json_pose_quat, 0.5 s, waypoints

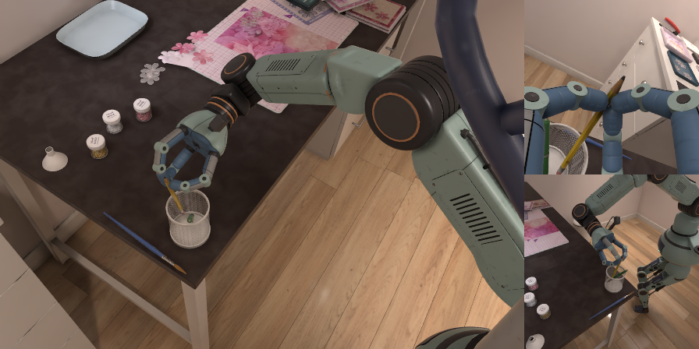R 346 505 1049, -69 69 -24, 71 71 1, 3, tips 0 -12 132, 7 4 133, -7 5 133. Camera -98 486 1685, 56 -19 -81, -22 -97 8
{"arm": {"position": [0.346, 0.505, 1.049], "rotation": [0.569, -0.298, -0.728, -0.239], "gripper": 0.003, "thumb": [0.000, -0.012, 0.132], "index": [0.007, 0.004, 0.133], "middle": [-0.007, 0.005, 0.133]}}

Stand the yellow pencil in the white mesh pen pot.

{"arm": {"position": [0.353, 0.500, 1.005], "gripper": 0.000, "thumb": [0.000, -0.006, 0.128], "index": [-0.002, -0.001, 0.126], "middle": [0.001, -0.001, 0.126]}}
